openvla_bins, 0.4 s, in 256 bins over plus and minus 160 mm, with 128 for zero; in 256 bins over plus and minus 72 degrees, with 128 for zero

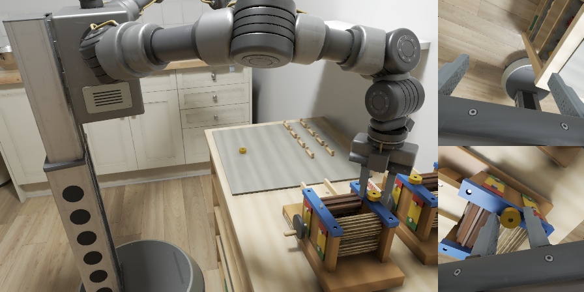R 325 99 685, 5 89 46, 81 24 -54, 34. L 36 -351 1443, 5 89 46, 32 42 -85, 110. Base. Camera 575, -5 -89 -46

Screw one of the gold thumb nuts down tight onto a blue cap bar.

128 128 128 125 81 104 0 128 128 128 128 128 128 255 128 128 128
